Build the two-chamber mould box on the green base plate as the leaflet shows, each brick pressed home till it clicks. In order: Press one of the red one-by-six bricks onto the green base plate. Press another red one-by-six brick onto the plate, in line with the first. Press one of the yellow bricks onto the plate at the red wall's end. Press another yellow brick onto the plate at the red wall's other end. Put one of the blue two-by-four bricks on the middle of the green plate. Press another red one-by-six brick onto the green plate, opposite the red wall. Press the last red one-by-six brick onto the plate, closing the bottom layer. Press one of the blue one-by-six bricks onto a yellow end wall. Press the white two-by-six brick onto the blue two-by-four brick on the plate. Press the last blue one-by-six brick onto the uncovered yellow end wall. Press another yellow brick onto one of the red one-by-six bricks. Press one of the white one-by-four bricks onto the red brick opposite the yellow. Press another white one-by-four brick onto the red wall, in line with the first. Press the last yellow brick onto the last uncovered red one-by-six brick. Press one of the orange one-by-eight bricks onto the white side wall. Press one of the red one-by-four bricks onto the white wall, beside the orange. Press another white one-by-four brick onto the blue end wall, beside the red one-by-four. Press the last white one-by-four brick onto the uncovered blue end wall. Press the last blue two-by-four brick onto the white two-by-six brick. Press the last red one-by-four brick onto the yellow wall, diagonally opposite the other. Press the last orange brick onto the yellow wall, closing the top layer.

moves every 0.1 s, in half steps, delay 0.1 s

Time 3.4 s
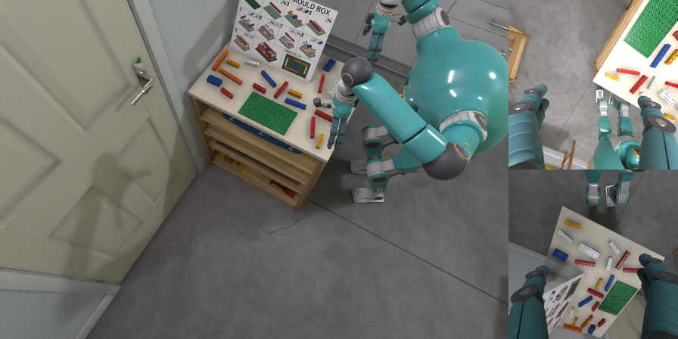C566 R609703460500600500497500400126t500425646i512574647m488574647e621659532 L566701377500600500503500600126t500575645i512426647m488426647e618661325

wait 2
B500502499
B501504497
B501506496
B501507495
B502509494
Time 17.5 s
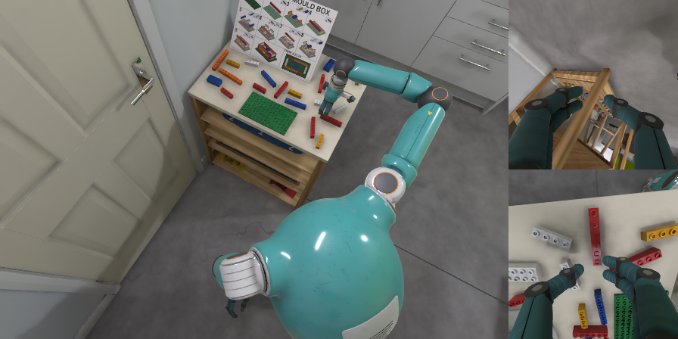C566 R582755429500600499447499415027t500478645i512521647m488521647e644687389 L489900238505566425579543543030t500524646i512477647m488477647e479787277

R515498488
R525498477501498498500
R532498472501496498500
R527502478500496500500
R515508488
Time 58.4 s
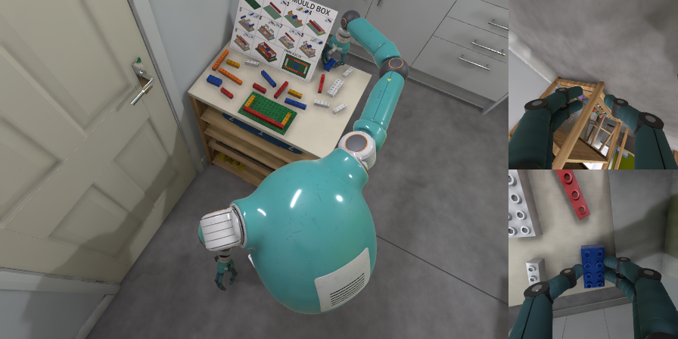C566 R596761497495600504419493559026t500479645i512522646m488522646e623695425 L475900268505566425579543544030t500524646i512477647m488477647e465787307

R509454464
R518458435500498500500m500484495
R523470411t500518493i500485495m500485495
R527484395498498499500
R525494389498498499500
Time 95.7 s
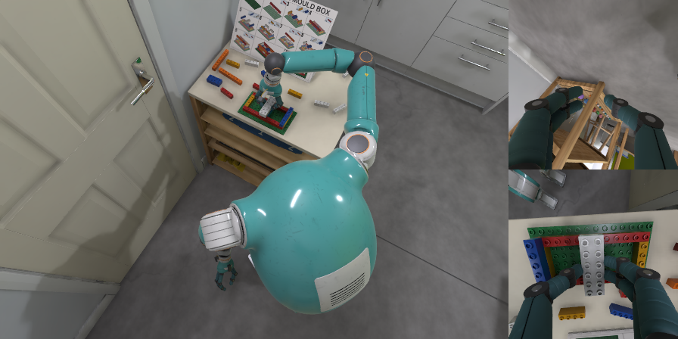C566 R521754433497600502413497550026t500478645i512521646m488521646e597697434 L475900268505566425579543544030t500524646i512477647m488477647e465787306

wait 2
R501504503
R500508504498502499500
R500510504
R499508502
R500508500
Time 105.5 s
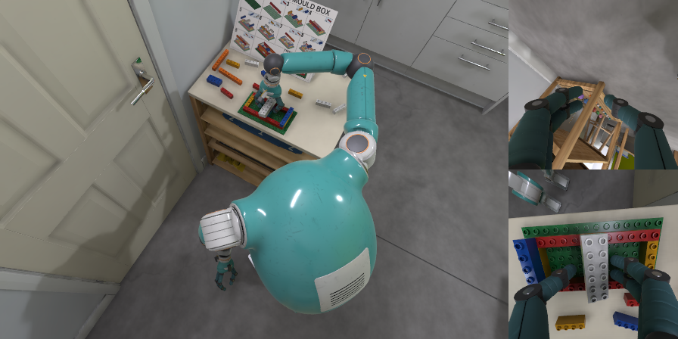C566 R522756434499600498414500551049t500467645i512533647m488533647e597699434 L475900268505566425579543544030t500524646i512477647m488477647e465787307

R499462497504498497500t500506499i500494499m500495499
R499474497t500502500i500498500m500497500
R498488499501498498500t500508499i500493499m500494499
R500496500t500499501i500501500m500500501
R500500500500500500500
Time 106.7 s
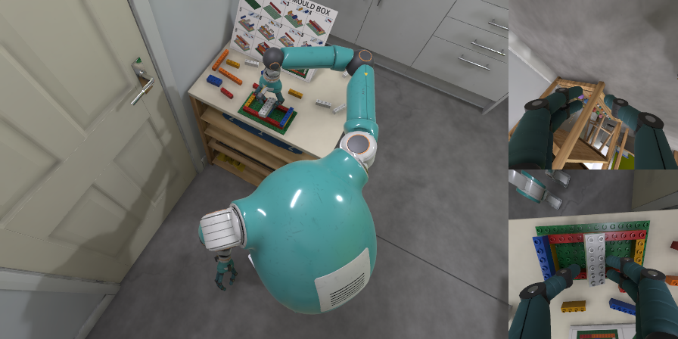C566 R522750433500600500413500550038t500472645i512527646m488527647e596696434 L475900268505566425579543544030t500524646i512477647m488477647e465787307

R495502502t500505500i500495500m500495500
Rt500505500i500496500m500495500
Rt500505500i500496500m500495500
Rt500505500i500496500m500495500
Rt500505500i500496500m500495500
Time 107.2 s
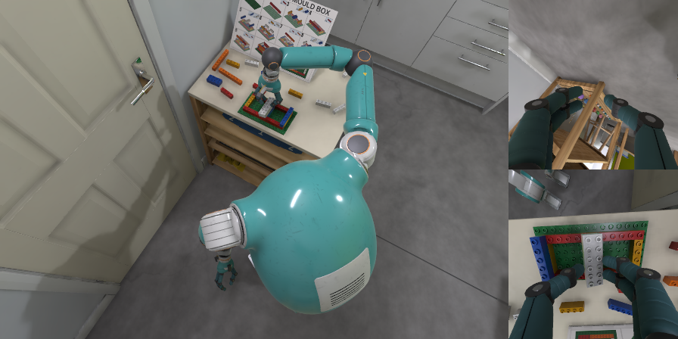C566 R521750434500600500413500550023t500480645i512520646m488520647e595696434 L475900268505566425579543544030t500524646i512477647m488477647e465787307

Rt500505500i500496500m500495500
Rt500505500i500496500m500495500
Rt500505500i500496500m500495500
Rt500505500i500496500m500495500
Rt500505500i500496500m500494500
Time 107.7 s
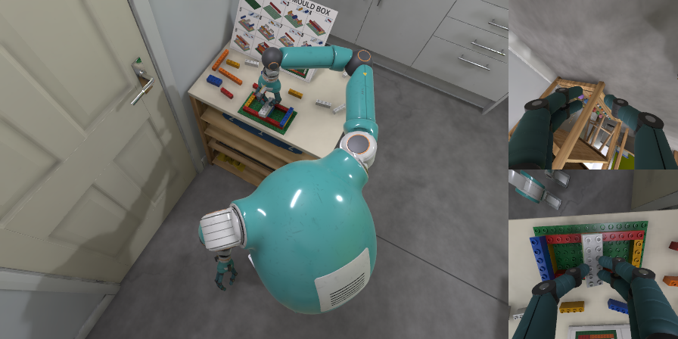C566 R521750434500600500413500550011t500487645i512515646m488513647e595696434 L475900268505566425579543544030t500524646i512477647m488477647e465787307

Rt500505500i500496500m500494500
Rt500505500i500495500m500494500
Ri500495500m500495500
Ri500495500
R500506500i500495500
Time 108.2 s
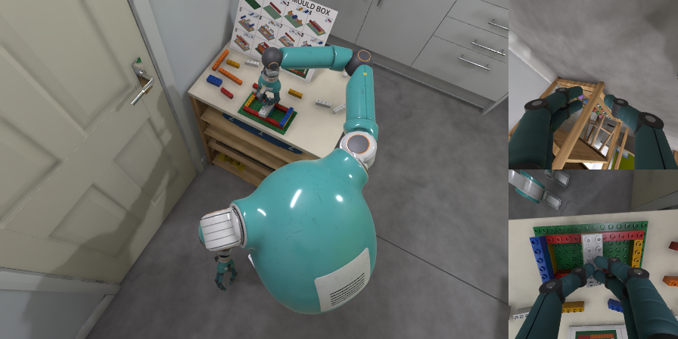C566 R521750434500600500413500550000t500494645i512509647m488506647e595696434 L475900268505566425579543544030t500524646i512477647m488477647e465787307

R500512500t500504498i500498499m500496498
R501516498t500513494i500492496m500490495
R503518499t500521488i500486492m500483491
R503522499t500526483i500480489m500478487e503502499
R502524501t500517490i500486493m500484492
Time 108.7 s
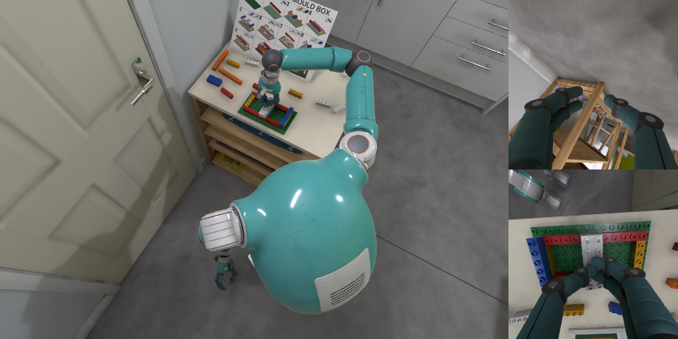C566 R521753434500600500413500550000t500499643i512504645m488502645e595697434 L475900268505566425579543544030t500524646i512477647m488477647e465787306

R500528500t500524483i500481490m500479488
R503532499501500498500t500520487i500485493m500483491
R503536499t500517490i500489495m500486494
R503538499t500512494i500495498m500491497
Rt500508496i500498500m500494499
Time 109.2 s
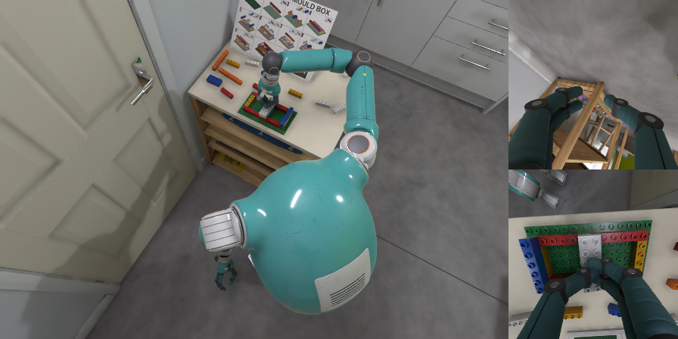C566 R521755434499600502413498550000t500501642i512499642m488498643e595697434 L475900268505567426579543544030t500524646i512477647m488477647e466787306

Rt500504498i500501501m500498500
Rt500501500i500504502m500501501
Rt500500501i500505503m500502502
R505534498t500500501
R503514499
R504492497m500501502
R504484497
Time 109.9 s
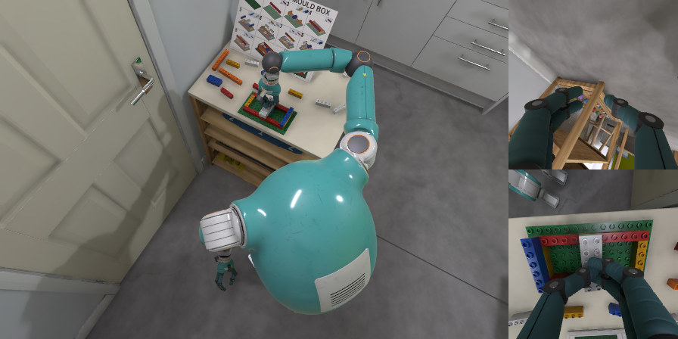C566 R521754434500600501413500550000t500500643i512501644m488500644e595697434 L475900268505566425579543544030t500524646i512477647m488477647e466787306

R506482496t500499500m500500501
R506490496
R506500496m500499499
R505510498t500501500i500499500m500499499
R503516499t500502500m500498499
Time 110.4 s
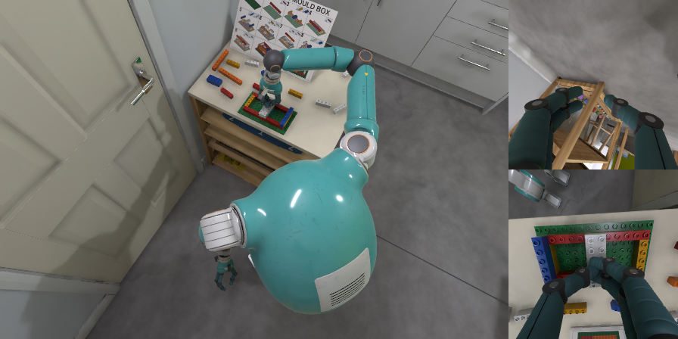C566 R523752433500600501413500550000t500500643i512503645m488500645e596696434 L475900268505566425579543544030t500524646i512477647m488477647e466787306

R501520498t500504498i500498499m500497498
R501524498t500501500i500501500m500499500
R504532497t500503498i500498499m500497499
R504536497t500506497i500496498m500495498
R500536500t500507497
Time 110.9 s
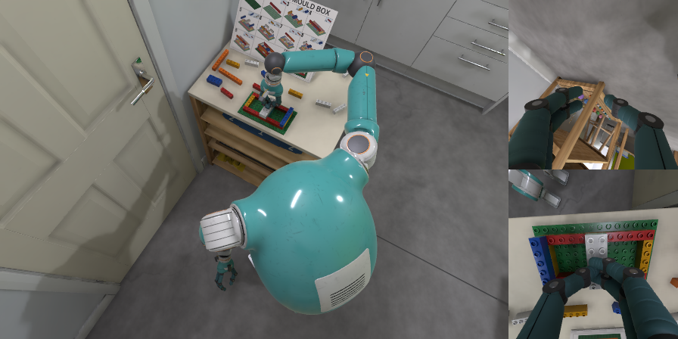C566 R523754433500600501413499550000t500500642i512502644m488499644e597697434 L475900268505567426579543544030t500524646i512477647m488477647e466787306

R500538500t500508497i500495499m500494498
Rt500508496i500495498
Rt500509496i500494498m500493498
Rt500510496
R504536497t500510495i500495499m500494498
R505532496t500511494i500495499
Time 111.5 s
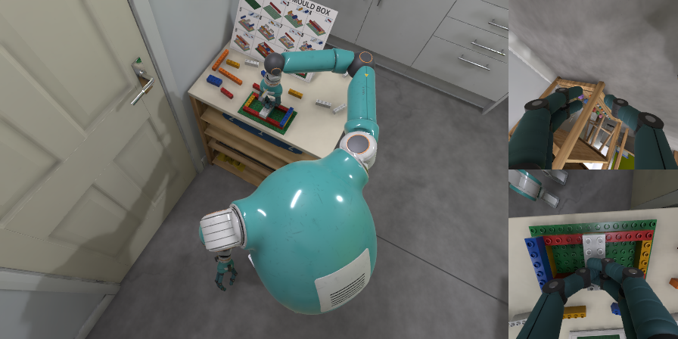C566 R522754433499600502413499550000t500501642i512499642m488497642e597698434 L475900268505567426579543544030t500524646i512477647m488477647e466787306

R505516496t500512494i500494499m500493498
R506498496
R504486497498502499500t500505497i500498500m500498500
R501480503498506499500t500496501i500503501m500504501e501484498
R499478520500520500500t500481503i500515502m500517502
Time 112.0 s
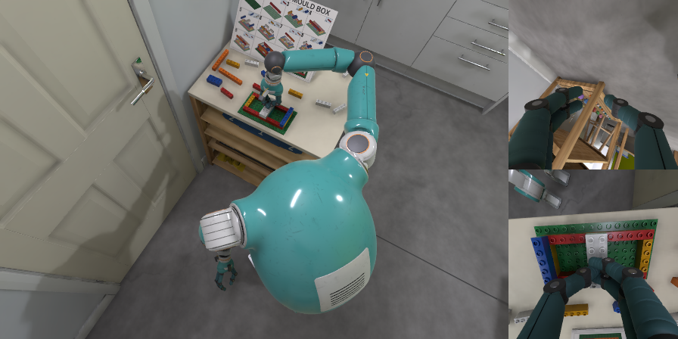C566 R523752433500600500414500551000t500501643i512502644m488500645e597697434 L475900268505566425579543544030t500524646i512477647m488477647e466787306

R500484536500534500500t500477503i500520502m500519502
R502492548500548500500m500520502
R501496555500562500500m500512501
R501500555500570500500
R500502552500574500500
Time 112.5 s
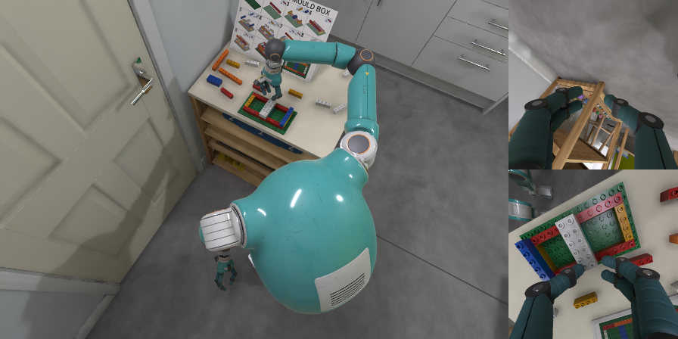C566 R523750445501600500449501586026t500478646i512521646m488520646e596695434 L475900268505566425579543544030t500524646i512477647m488477647e466787306

R501504550500574500500e492496503
R501504550500574500500e491496500
R501502550500576500500e490498502
R501504550500576500500
R500506549500576500500
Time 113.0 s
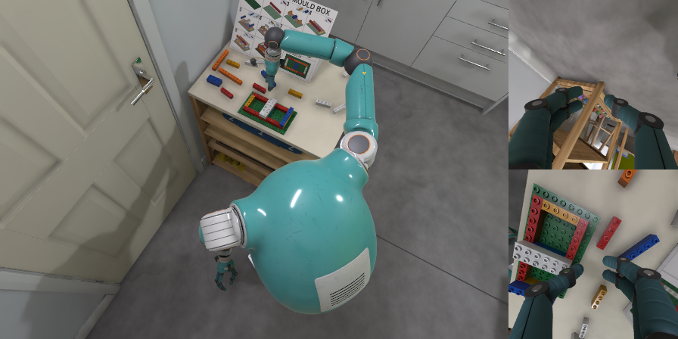C566 R524750459500600499517501599027t500477646i512522646m488521646e593695434 L475900268505566425579543544030t500524646i512477647m488477647e466787306

R501508550500574500500
R502510553500572500500
R500510552502566501500
R500512547503556499500
R501514538500544500500
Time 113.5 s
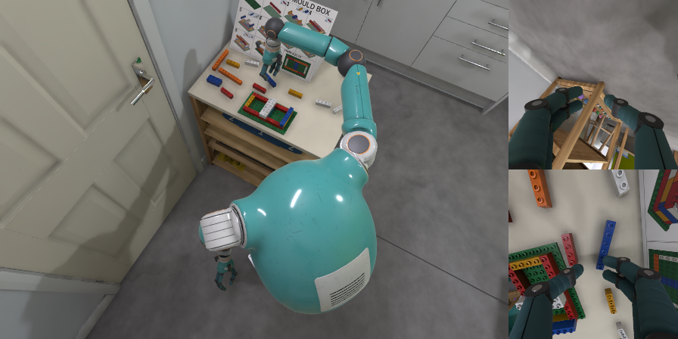C566 R524753473500600500572500569027t500477646i512522646m488521646e587697435 L475900268505566425579543544030t500524646i512477647m488477647e465787306

R502516528500528500500
R501516516500516500500e491500500
R499514506
R499510502
R500508500
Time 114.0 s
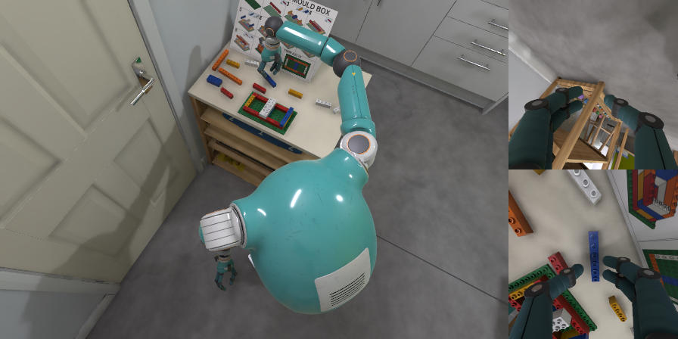C566 R524757477500600499582500557027t500477646i512522646m488521646e585698435 L475900268505566425579543544030t500524646i512477647m488477647e466787306

hold
hold
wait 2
R501506503
R499512506
R500522504
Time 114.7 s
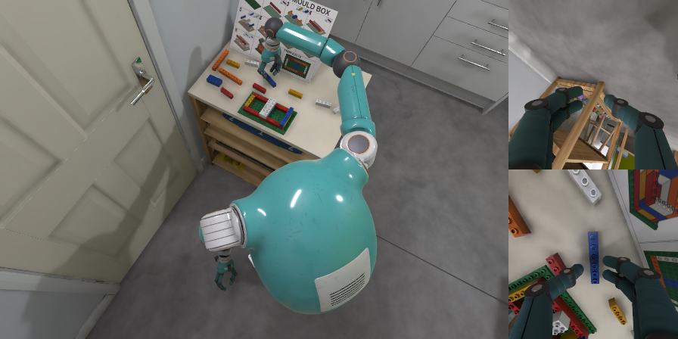C566 R524758477500600499582500558027t500477646i512522646m488521646e585699435 L475900268505566425579543544030t500524646i512477647m488477647e466787306

R499528502t500504500i500496500m500496500
R500526500t500505500i500495500m500495500
R500516500t500505500
R500508500t500505500i500495500m500495500
Rt500505500i500495500m500495500
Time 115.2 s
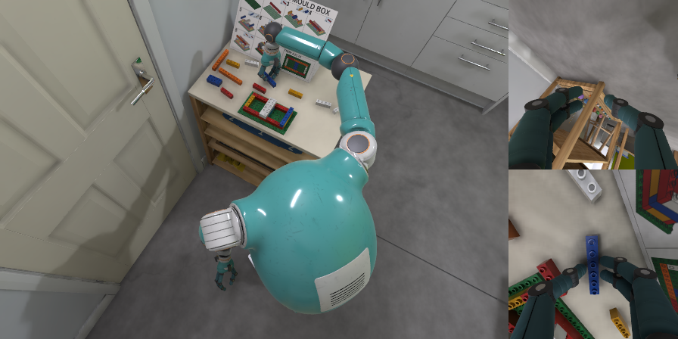C566 R524763478500600499582500558018t500482646i512517646m488517646e584702435 L475900268505566425579543544030t500524646i512477647m488477647e466787306

Ri500495500
R500498500t500508497i500494498m500494498
R500488500502498501500t500518491i500487494m500487494
R499478497503494499500t500522488i500484492m500483492
R496468494501482498500t500519491i500486494m500486494
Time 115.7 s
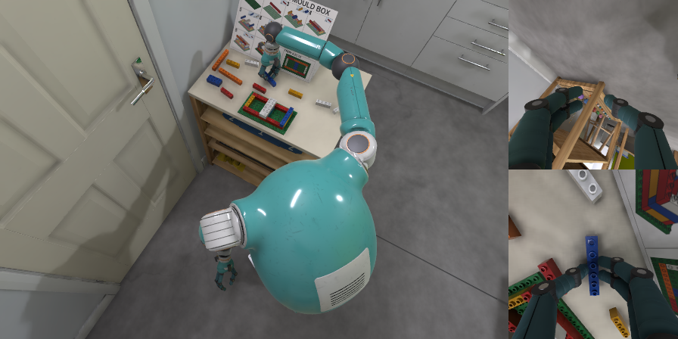C566 R524761478500600501580500559010t500486645i512514646m488513646e585701435 L475900268505566425579543544030t500524646i512477647m488477647e466787306

R491464486500466500500t500519491i500485494m500484494
R483466476500450500500t500521490i500484493m500483493
R479470467501438498500
R475478460501432498500e496484498
R474486459503428499500e496488500
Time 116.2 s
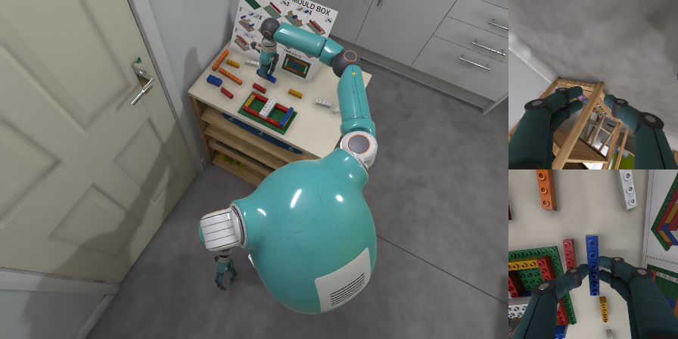C566 R520753472501600501550499587010t500487645i512514646m488513646e584698435 L475900268505566425579543544030t500524646i512477647m488477647e466787306

R474492459503426499500t500520491e496496500
R475496460502424501500e496498500
R474498462502424501500e496498500
R474500462502426501500t500519491i500485494m500484493e493502501
R474502459502426501500e491502500
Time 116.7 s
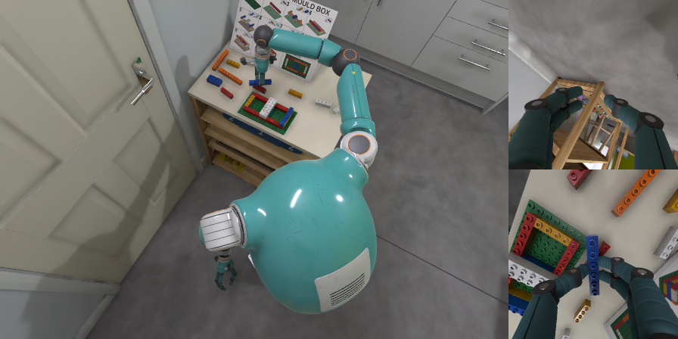C566 R512752460499600503475497597010t500487645i512514646m488513646e583696435 L475900268505566425579543544030t500524646i512477647m488477647e465787306

R473500457502426501500t500518492i500486495m500485494
R473500457502428501500t500517492
R474502458502434501500
R474502462500444500500t500516492i500487494m500486494
R477504466500456500500
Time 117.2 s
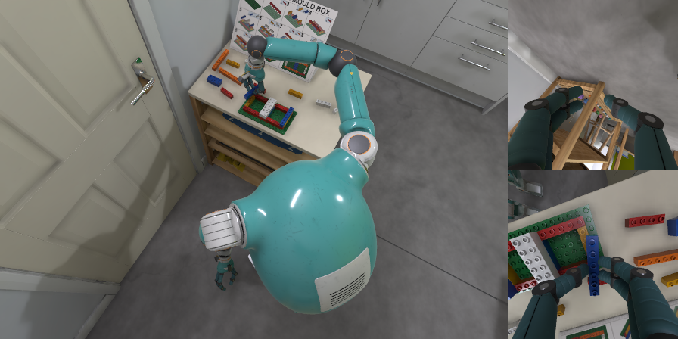C566 R505752449497600503423495563010t500487645i512514646m488514646e580697435 L475900268505566425579543544030t500524646i512477647m488477647e466787306

R484504474500470500500t500516493i500487495
R489506483499482502500
R493508492499492502500t500517492i500486495m500485494
R497510496
R500508500
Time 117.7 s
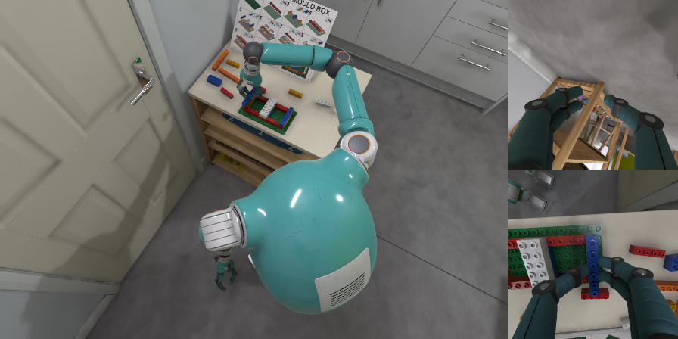C566 R502754444495600502413495550010t500486645i512514646m488513646e578699435 L475900268505566425579543544030t500524646i512477647m488477647e466787306

hold
R502502501
R500502500t500516493i500487495m500486495
hold
hold
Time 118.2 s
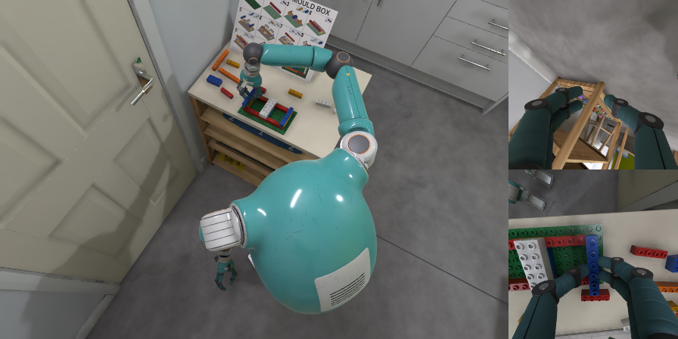C566 R502755444495600502414495550010t500486645i512514646m488514647e578699435 L475900268505566425579543544030t500524646i512477647m488477647e466787306

hold
Rt500515493i500488495m500487494
hold
Rt500514494i500489495m500488495
hold
Rt500515493i500488495m500487495
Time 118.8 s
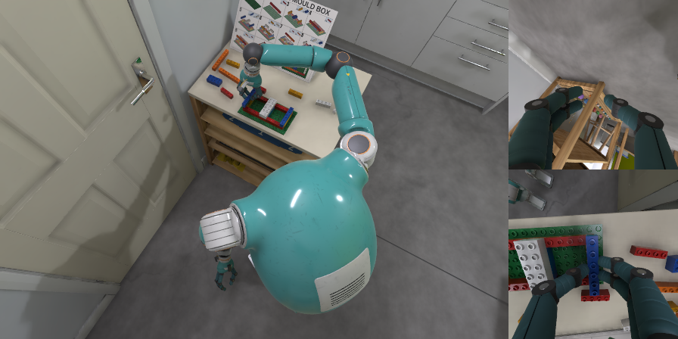C566 R502755444495600502414495550010t500486645i512514646m488513646e578699435 L475900268505566425579543544030t500524646i512477647m488477647e466787306

R502500501501500498500t500516493i500487495
R502502501502498496500m500486494
R504502502500498496500
R502502501e498492499
R502504501
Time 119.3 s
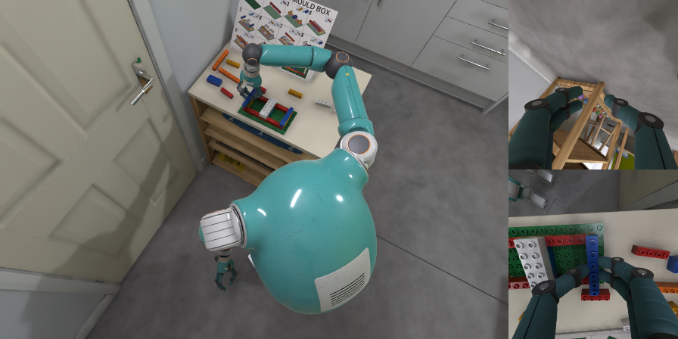C566 R503755445498600502413497549010t500486645i512514646m488513646e578699435 L475900268505566425579543544030t500524646i512477647m488477647e466787306

R500504500
R500506500
R500508500
R500508500
R500510500
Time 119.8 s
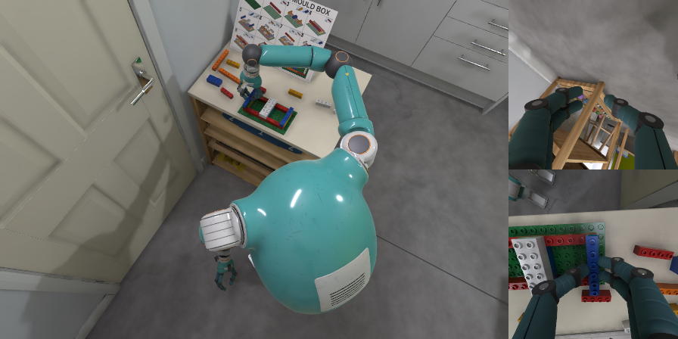C566 R503756445498600502413497549010t500486645i512514646m488513646e578699435 L475900268505566425579543544030t500524646i512477647m488477647e466787306

R500514500
R500520500
R500526500
R500530500
R500528500t500517492i500486494m500485494
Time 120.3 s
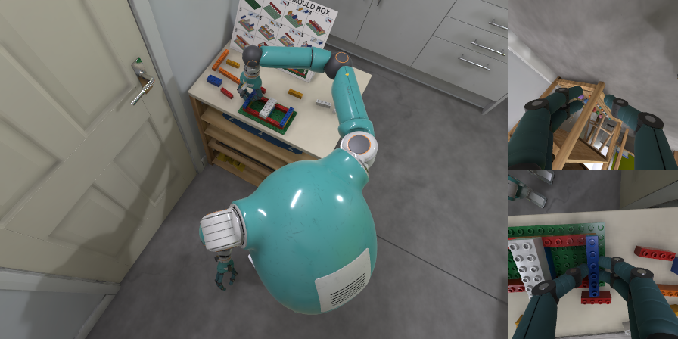C566 R503758445497600503413496549010t500486645i512513646m488513646e578700435 L475900268505566425579543544030t500524646i512477647m488477647e466787306

Rt500520490i500486494
R502526501t500522489i500485494m500484494
Rt500524488i500483493m500482493
Rt500526486i500481492m500480491
R502522501t500520490i500485494m500485494
R502512501t500507497i500495498m500495498
R500504500t500499500i500501500m500501500
R500500500t500498500i500502500m500502500
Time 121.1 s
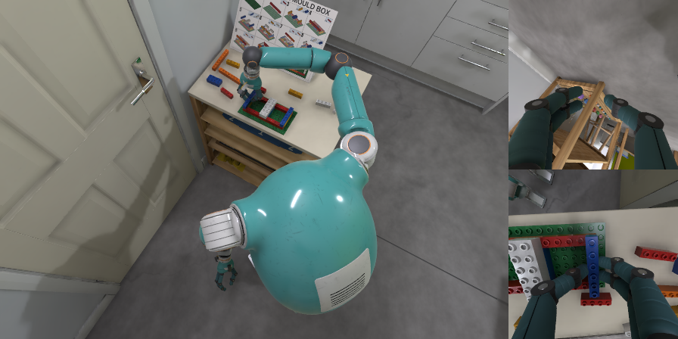C566 R503758445497600503413496549011t500486644i512513645m488513646e578700435 L475900268505566425579543544030t500524646i512477647m488477647e466787306

R500498500t500497500i500503500m500503500
R500486500t500497500i500503500m500503500
R504474500t500496500i500504500m500504500
R516466504500510500500t500496501i500504501m500504501
R532466507500522500500m500504501
